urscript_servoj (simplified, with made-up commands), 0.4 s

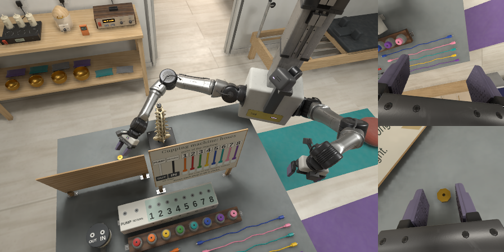R joints 36 95 -52 83 -123 22 46, 483 -769 61, 76 -39 -52, -46 -89 0, 45. L joints 128 12 -100 56 -57 110 -133, 560 80 393, 0 0 -100, 0 100 0, 94. Torso joints 335. Base. Camera 1002 -340 1258, -54 -7 -84, -20 98 5
right: servoj([0.6220, 1.6661, -0.9023, 1.4553, -2.1504, 0.3776, 0.8069])
right: rq_move(132)
left: servoj([2.2422, 0.2074, -1.7369, 0.9801, -1.0014, 1.9130, -2.3227])
left: rq_move(0)
set_torso([0.335])
set_base([0.000, 0.000, 0.0000])

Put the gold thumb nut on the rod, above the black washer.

right: servoj([0.6200, 1.6467, -0.9016, 1.4356, -2.1555, 0.3737, 0.8006])
left: servoj([2.2423, 0.2069, -1.7371, 0.9789, -1.0018, 1.9135, -2.3236])
